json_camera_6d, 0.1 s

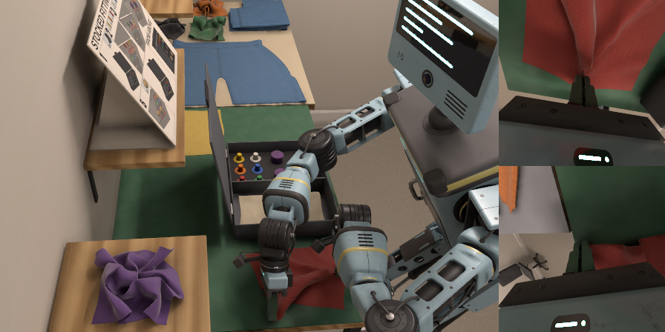R 55 364 1252, -3 98 21, -13 -21 97, 3. L 239 279 1355, -4 74 67, -9 -67 73, 2. Base. Camera 1126, 3 -74 -67
{"right": {"position": [0.055, 0.364, 1.252], "rotation": [-0.991, -0.005, -0.135, -0.131, -0.213, 0.968], "gripper": 0.003}, "left": {"position": [0.239, 0.279, 1.355], "rotation": [-0.995, 0.031, -0.099, -0.094, -0.672, 0.735], "gripper": 0.002}, "base": [0.000, 0.000, 0.000]}

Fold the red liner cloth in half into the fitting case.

{"right": {"position": [0.056, 0.366, 1.252], "rotation": [-0.991, -0.003, -0.135, -0.131, -0.212, 0.968], "gripper": 0.006}, "left": {"position": [0.239, 0.279, 1.355], "rotation": [-0.995, 0.032, -0.099, -0.095, -0.672, 0.735], "gripper": 0.003}, "base": [0.000, 0.000, 0.000]}
